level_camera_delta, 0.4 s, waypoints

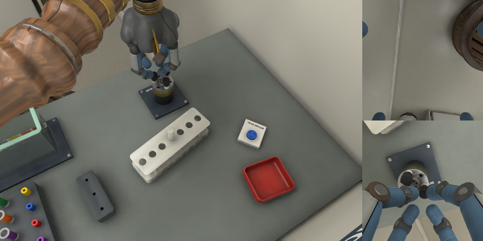R -57 555 481, 0 100 -1, -84 1 54, 23, tips 0 -21 179, 21 0 179, 0 21 179, -21 0 179. L -165 578 964, 0 100 -1, -6 -1 -100, 195, tips 0 110 179, 110 0 179, 0 -110 179, -110 0 179. Base. Camera 688, 2 86 50, 100 -2 0

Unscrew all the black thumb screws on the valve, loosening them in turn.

R489500493500586501501t500501500i500500499m500500500r500500500 L500500500500500500500
